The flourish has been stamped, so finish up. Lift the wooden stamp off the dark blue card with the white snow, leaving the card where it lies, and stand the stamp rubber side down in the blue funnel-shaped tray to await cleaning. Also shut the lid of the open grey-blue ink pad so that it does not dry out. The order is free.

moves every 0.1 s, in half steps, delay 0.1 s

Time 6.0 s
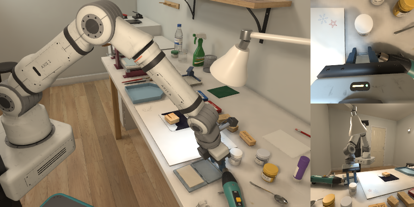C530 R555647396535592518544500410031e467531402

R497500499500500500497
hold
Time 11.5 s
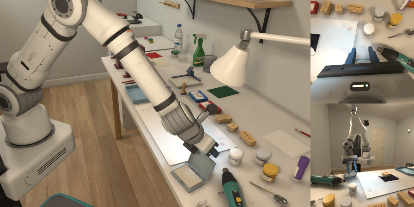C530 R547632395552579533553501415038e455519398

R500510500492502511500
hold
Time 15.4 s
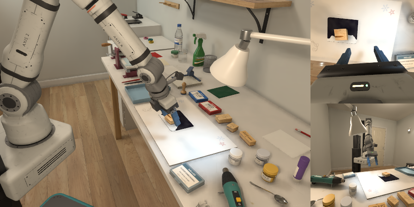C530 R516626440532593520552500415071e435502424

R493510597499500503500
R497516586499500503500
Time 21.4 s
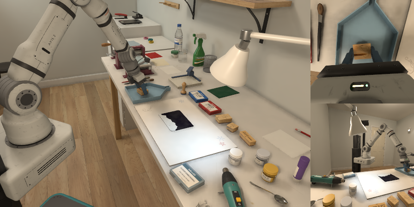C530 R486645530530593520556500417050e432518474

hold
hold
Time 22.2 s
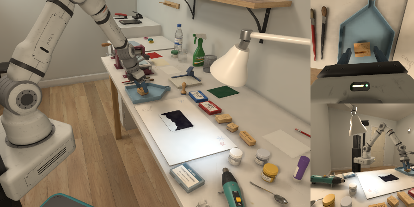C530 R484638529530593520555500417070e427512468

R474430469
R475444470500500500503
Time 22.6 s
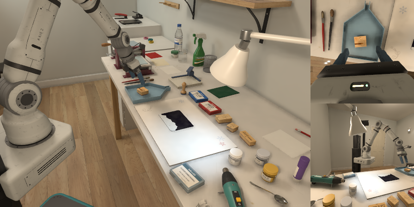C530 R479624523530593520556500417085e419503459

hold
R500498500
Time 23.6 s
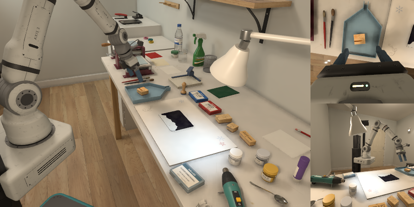C530 R478622522530593520556500417085e419503458

hold
hold
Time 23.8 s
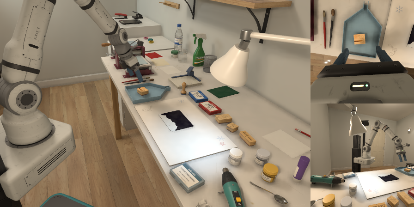C530 R478622522530593520556500417085e419503458

done
